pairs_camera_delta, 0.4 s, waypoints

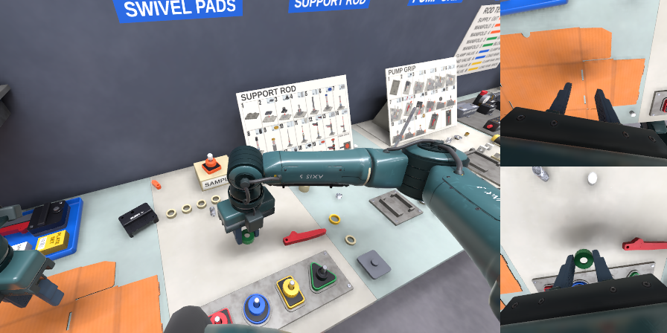R -7 160 531, 0 76 65, 89 -30 34, 33. L -365 228 391, 0 75 66, 100 -3 4, 44. Base. Camera 541, 0 -76 -65

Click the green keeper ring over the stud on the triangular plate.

R: position x=+154 y=+24 z=-47 rotation rx=-0.6 ry=-1.9 rz=-2.0 grip=-11 | L: position x=+0 y=+0 z=+0 | base forward=+0 left=+0 turn_left=+0.0
